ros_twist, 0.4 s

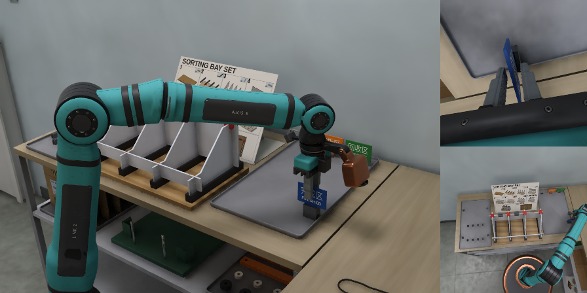R 450 -531 83, 0 0 -100, 97 -23 0, 22. Base. Camera -730 -896 827, 79 42 -44, 45 -89 -5

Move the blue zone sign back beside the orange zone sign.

twist: {linear: {x: 0.000, y: -0.002, z: -0.001}, angular: {x: 0.00, y: 0.00, z: 0.00}}
gripper: {position: 0.000}
cmd_vel: {linear: {x: 0.000, y: 0.000}, angular: {z: 0.000}}
